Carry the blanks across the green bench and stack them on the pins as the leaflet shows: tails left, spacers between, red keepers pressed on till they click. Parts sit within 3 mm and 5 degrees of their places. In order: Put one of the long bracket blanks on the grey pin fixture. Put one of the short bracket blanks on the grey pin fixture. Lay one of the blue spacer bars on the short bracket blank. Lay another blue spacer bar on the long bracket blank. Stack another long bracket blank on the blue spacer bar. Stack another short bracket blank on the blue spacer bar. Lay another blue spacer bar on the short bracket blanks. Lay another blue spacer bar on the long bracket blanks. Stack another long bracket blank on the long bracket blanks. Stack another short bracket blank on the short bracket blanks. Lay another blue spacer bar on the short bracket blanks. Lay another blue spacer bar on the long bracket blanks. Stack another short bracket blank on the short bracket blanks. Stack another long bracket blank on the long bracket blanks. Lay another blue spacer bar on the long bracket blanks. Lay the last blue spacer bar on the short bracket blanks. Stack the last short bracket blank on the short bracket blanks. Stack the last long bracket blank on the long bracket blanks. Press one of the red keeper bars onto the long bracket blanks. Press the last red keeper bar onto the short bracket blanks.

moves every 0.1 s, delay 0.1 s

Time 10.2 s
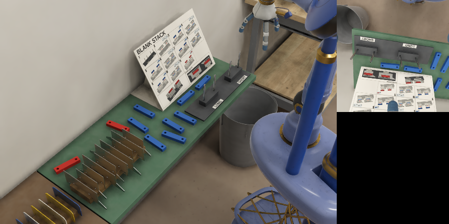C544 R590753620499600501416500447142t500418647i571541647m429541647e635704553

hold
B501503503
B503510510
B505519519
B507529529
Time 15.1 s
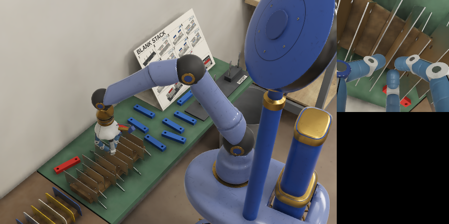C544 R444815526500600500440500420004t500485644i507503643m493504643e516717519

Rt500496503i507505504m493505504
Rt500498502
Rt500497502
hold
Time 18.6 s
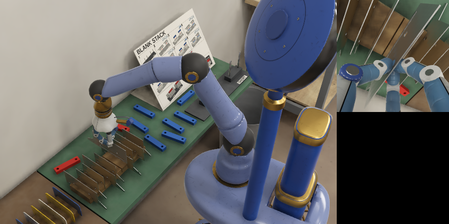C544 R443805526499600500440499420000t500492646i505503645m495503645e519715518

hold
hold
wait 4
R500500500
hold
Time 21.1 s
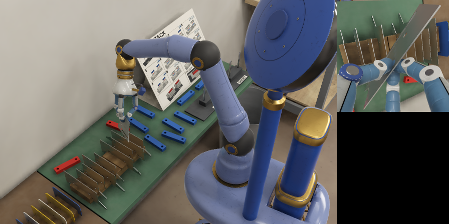C544 R459788540493584446405478479000t500492646i505503645m495503645e528713531

R519501517487514498500
R519501517487513498500
R519501516487513497500
R519501516487513497500
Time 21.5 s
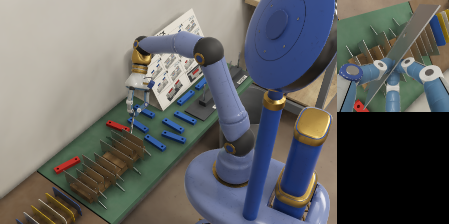C544 R467789547483572433402480503000t500492646i505503645m495503645e531713536

R520501516487514498500
R520501516488514498500
R520501516487513497500
R519502516487513498500e501505512
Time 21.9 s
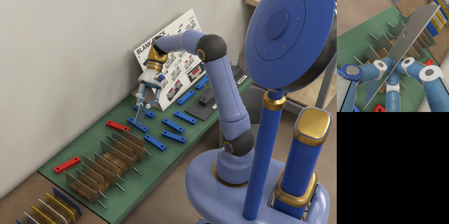C544 R477789555469558425405488530000t500492646i505503645m495503645e535714543

R519502516487514498500
R519502515487514498500
R519502516487513498500
R519502516487513498500
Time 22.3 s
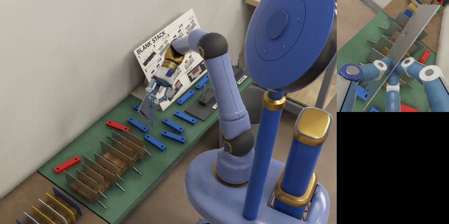C544 R483790561456546423412497548000t500492646i505503645m495503645e536715546

R519502515487513498500
R520502515487513498500
R520502515487513498500
R519502515487513498500
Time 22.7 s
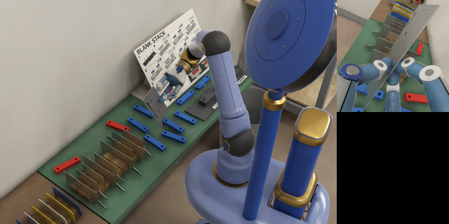C544 R491790568441532426424510564000t500492646i505503645m495503645e538718553

R519503515487514499500
R519503515487514499500
R519502514486513499500e517506514
R519502514486513499500e521505514
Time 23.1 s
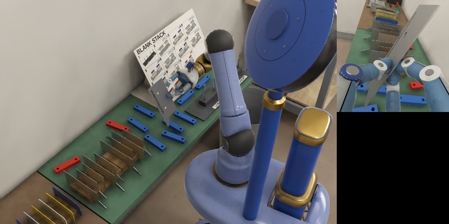C544 R499791574427520434439526575000t500492646i504504645m495503645e542721559

R520502515487513499500e524505512
R519502514487513499500e526504510
R519502514487513499500e524504508
R519503514487513499500e524504507
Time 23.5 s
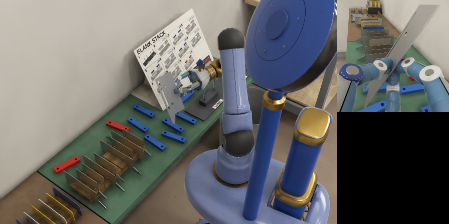C544 R507792581416509447455542579000t500492646i504504645m495503645e552723564

R519503514487513499500e524504506
R519502514487514499500e524503504
R519502514486514499500e522503502
R519503514486513500500e520504502
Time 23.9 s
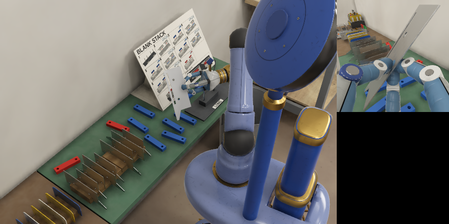C544 R515793588407501464472559576000t500492646i505504645m495503645e563725567

R518503514487513500500e521503500
R518502514487514499500e518501498
R519502514487514499500
R518503514487513500500
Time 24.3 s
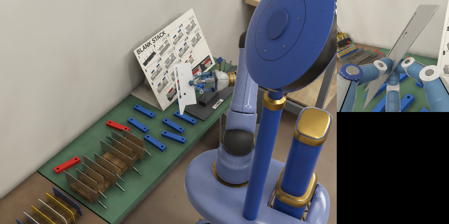C544 R523794595401497484487573567000t500492646i505504645m495503645e571726567

R518503514487513500500
R518502514487514500500
R518502513487514500500
R518503513487513500500
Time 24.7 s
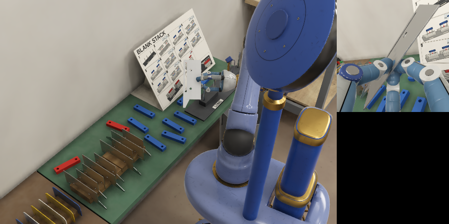C544 R532795603400496508501587550000t500492646i505504645m495503645e576726566

R518503514487513500500
R517503514487514500500
R518503514487514500500
R518503514487514501500
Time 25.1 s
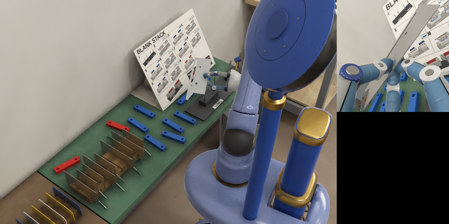C544 R539797609404499526508594533000t500492646i505504645m495503645e577725565

R517503514487514501500
R516505513487514500500
R515508511487514500500
R512513509487514501500
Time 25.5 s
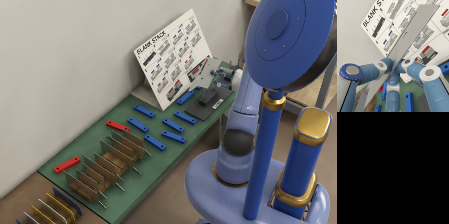C544 R547800616412506547512599509000t500492646i505504645m495504645e578723561

R508517506488513501500
R504516503491510500500
R501511500493507500500
R499505499496504500500
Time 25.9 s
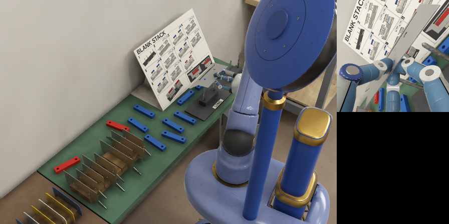C544 R550806618420513559511599493000t500492646i505504645m495504645e578723562

R499501500
hold
hold
R501505499501500499500
R501511498502501498500
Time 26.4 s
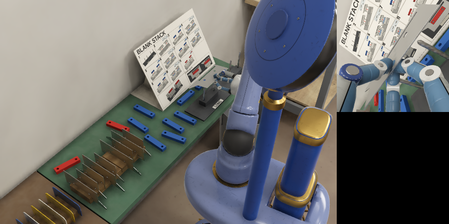C544 R550807618421514560511599492000t500492646i505504645m495504645e577723561

R501513499
R501512499
R501513500
R500516500
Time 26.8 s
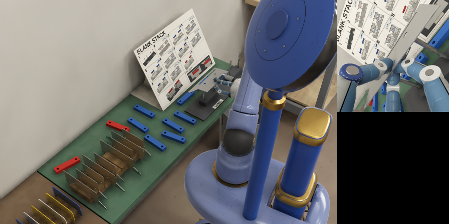C544 R550812617422514561513599493000t500492646i505504645m495504645e579726565

R500524500
R500532499
R500535499
R500532500
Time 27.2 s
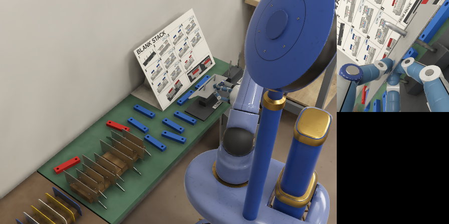C544 R550822617422514561513599494000t500492646i505504645m495504645e582735573

R500525500
R500517499
R500508499
hold
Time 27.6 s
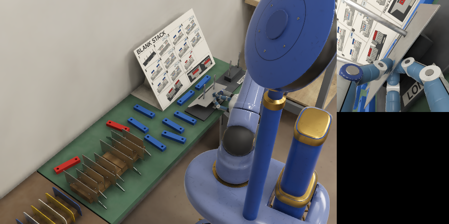C544 R550834618422514561513599494000t500492646i505504645m495504645e585746580

hold
hold
hold
R500500500t500514492i482489487m518489487
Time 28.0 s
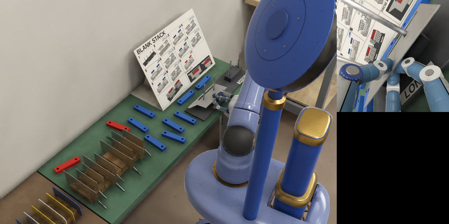C544 R551834617422514561513599493000t500492646i505504645m495504645e585746580

R500501500t500499500i499500500m501500500
Ri501500500m499500500
Rt500499500i501501500m499501500
Rt500499499i501500499m499500499
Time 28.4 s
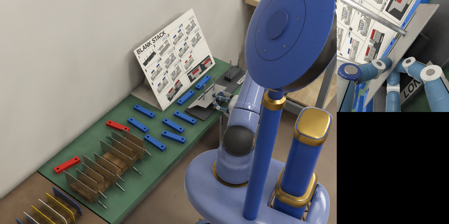C544 R551835618422514561513599493002t500490646i507505647m493505646e585746580

Rt500498499i502501499m498501499
Rt500494500i506503500m495502500
Ri507503500m494503500
Ri508503501m494503501
Ri504501501m495502501
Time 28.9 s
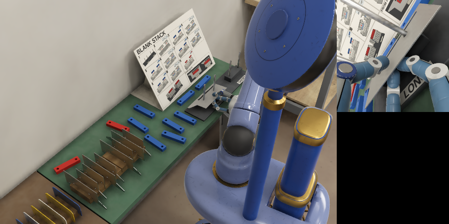C544 R551835618422514561513599493012t500485646i511508646m489507646e585746580

Rm496501501
Ri500499500
Rm500499500
R502500498m501499500
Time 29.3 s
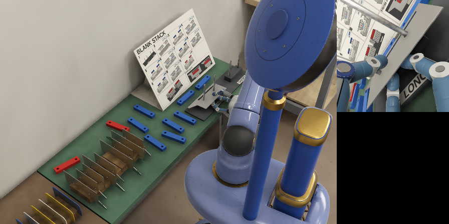C544 R551835618422514561513599493019t500483646i515509647m484509647e585746580

R509500493i500498500
R516496487500499500500m501499500
R517481488499494499500
R514464491497489498500
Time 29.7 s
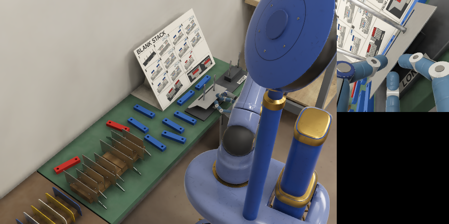C544 R555833614421514560513599493018t500483646i515508647m485509647e588746579

R506453494496484497500i499500500
R497450495496482496500
R483454491495481495500
R471461485495482494500
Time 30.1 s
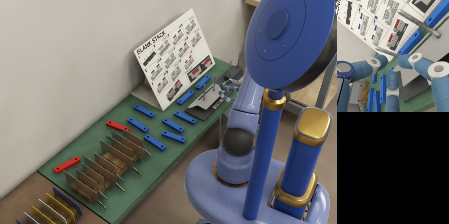C544 R556814610411522539521597491017t500483646i514508647m485508647e582730568

R462472481496482494500
R456483479496482493500
R453489479495483492500
R452491478496483492500
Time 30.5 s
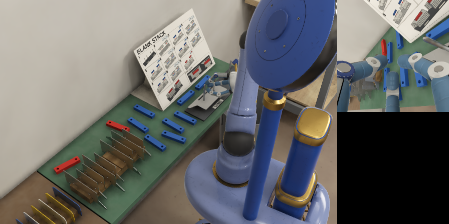C544 R539804601407534513533594492017t500483646i514508647m485508647e570718556

R452492477497483491500
R452493476497484489500
R453493476497484488500
R453493476498485488500
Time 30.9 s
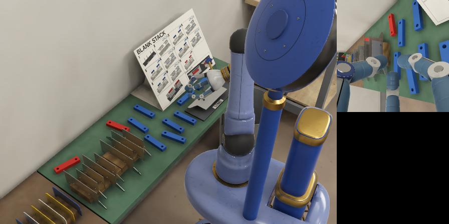C544 R518801590413548489549587497017t500483646i514508647m485508647e560711546

R453493475499485488500
R453493474500486488500
R453493474501486487500
R454494473502486487500
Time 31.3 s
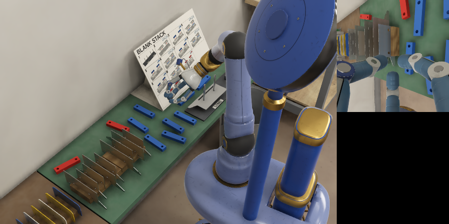C544 R498799578428563471564577508017t500483646i514508647m485508647e554708536

R454494473503487487500
R454495472504488487500
R454495471505488487500
R455496469506488487500
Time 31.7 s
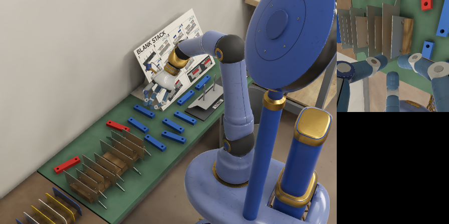C544 R476797564452579462576559528017t500483646i514508647m485508647e546707531

R456497467507488487500
R456497466508488488500
R458499465509489489500
R460500463510489489500
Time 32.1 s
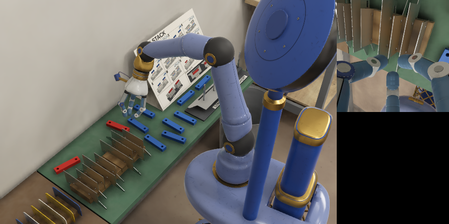C544 R460796551473589464578542546017t500483646i514508647m485508647e539709530

R464502459511489490500
R467505456512489492500
R472511455513489493500
R478518457513489494500e473512487
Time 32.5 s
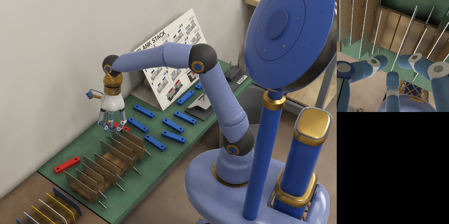C544 R444799531494598480573518566017t500483646i514508647m485508647e522714526

R484529466513489496500e476511488
R490537478513489499500e479510487
R496533488510491500500e486507490
R500523496507494500500
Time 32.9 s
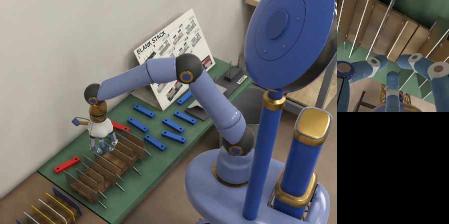C544 R439811521500600496563504578017t500483646i514508647m485508647e514718522

R501512500
hold
hold
hold
hold
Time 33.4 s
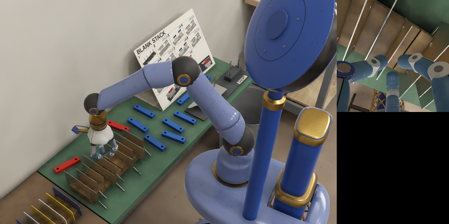C544 R439816521500600500560500580017t500483646i514508647m485508647e512719520

R501506500501500500500
R501513500
R500516500
R501515500t500502500i497499500m503499500
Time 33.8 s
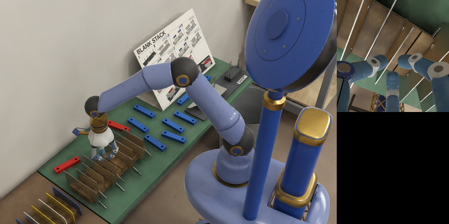C544 R439819521500600501560499580017t500483646i514508647m485508647e511720520

R501513500t500504500i495497500m505498500
R500511500t500504500m505497500
R500507500t500504501i495497500m505497500
Rt500504500i495497499m505497499
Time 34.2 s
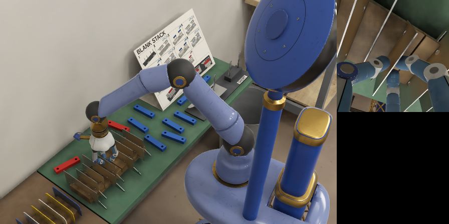C544 R439825521500600501560499580007t500488647i509505647m490506647e509722520

Rt500505500i495497500m505497500
Rt500501500i497499500m505497500
Rt500511494i487492491m513492491
Rt500521486i474485478m525485478
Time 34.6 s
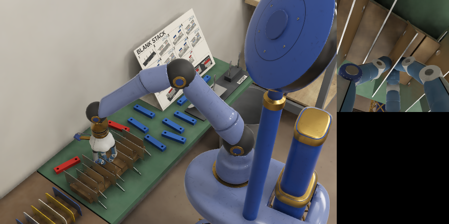C544 R439825521500600501560499580002t500489648i507504648m493504648e509722520

Rt500529479i467481466m532481466
Rt500527481i468482468m531482469
hold
Rt500527481m531482470
R500498500
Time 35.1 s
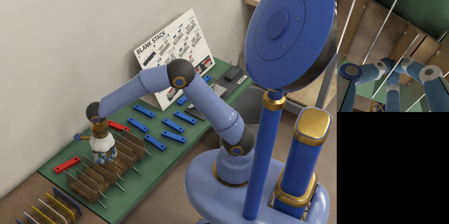C544 R439825521500600501560499580000t500492646i505503646m495503645e509722520

R500492500
R500485500
R500480500
R500476500
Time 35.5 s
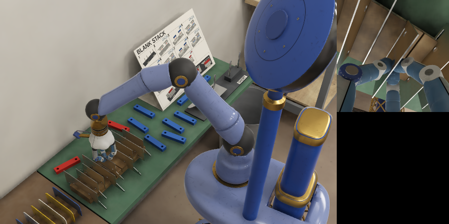C544 R439819521500600501560500580000t500492646i505503646m495503645e511720520

R500470500
R500466501
R500469501
R500476500
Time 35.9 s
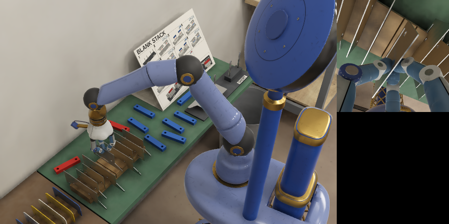C544 R439808521499600501560500580000t500492646i505503646m495503645e514717519

R500487500
R500496500
hold
hold
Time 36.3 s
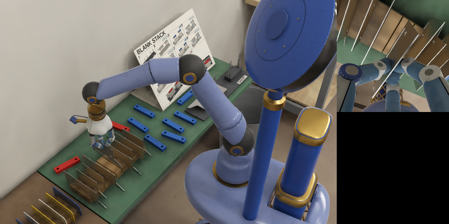C544 R439803521500600501560500580000t500492646i505503646m495503645e516716518

R500487500497502500500
R502475503494505499500
R511468512490508498500
R520468522487511498500
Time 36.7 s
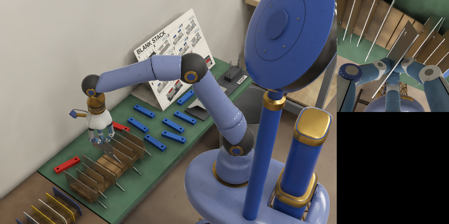C544 R441794522501600492566505575000t500492646i505503646m495503645e519715520

R531478532486512499500
R538491537486512500500
R541498540486512502500
R541500541487512503500
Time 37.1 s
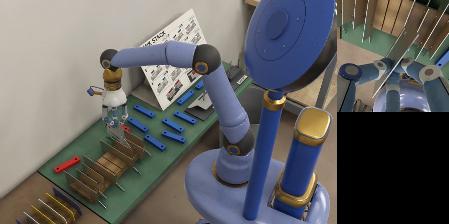C544 R453788535498597475576518562000t500492646i505503646m495503645e528711524

R542501540487512504500
R542502539488512506500
R542502539489512507500
R542501539490512508500
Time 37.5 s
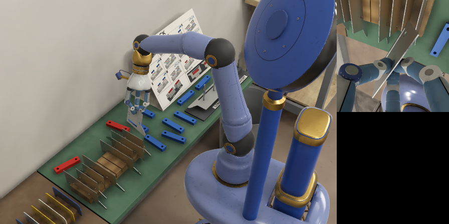C544 R471789552483590459583535543000t500492646i505503646m495503645e539708528

R541502540492513509500
R541502539493513510500
R541503538494512510500
R541503538495513511500
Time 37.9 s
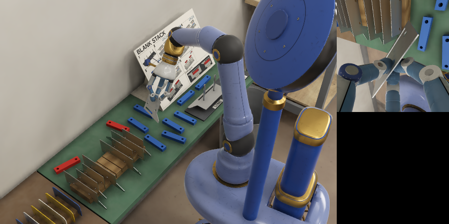C544 R488789568462580453583552521000t500492646i505503646m495503645e546708531

R541503538496513511500
R542504537497513511500
R542504537498514511500
R541504537499514511500
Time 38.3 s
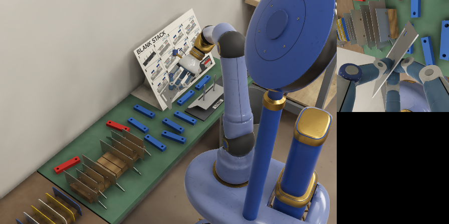C544 R508791587438567460574568500000t500492646i505503646m495503645e551710542

R541505537501514511500
R541505537502514511500e518511526
R541505536502514511500
R540505536503514511500
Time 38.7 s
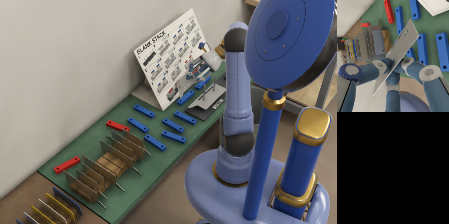C544 R526792604421556476560579487000t500492646i505503645m495503645e558715553

R540505536504515510500
R540505536504515510500
R540506536505515509500
R539506536506515508500
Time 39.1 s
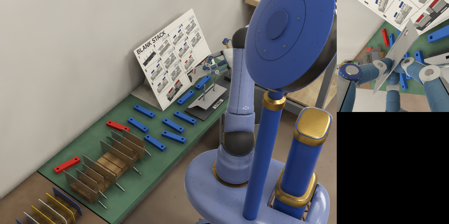C544 R541794619411545495545587481000t500492646i505503645m495503645e565720561

R539506536507516508500
R539506536507516508500
R539507536507516507500
R539507536508517506500
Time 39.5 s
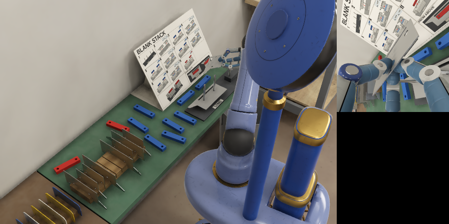C544 R558796635408534519531593481000t500492646i505503645m495503645e575728569

R538507536508517505500
R537508536508516504500
R535512534508516504500
R530517530508516504500
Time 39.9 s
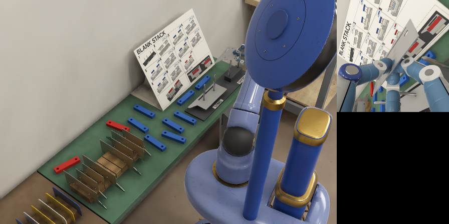C544 R577801653414522546519597488000t500492646i505503645m495503645e587740575

R518521519506513503500
R507521508504509502500
R500513502502505501500
hold
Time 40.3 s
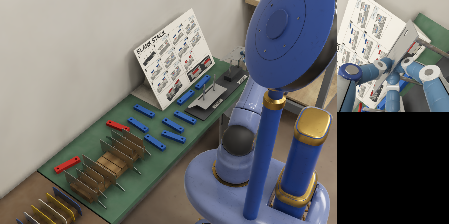C544 R583808659420516558514599492000t500492646i505503645m495503645e590745577

R499500500500501500500
hold
hold
R499503501500497501500
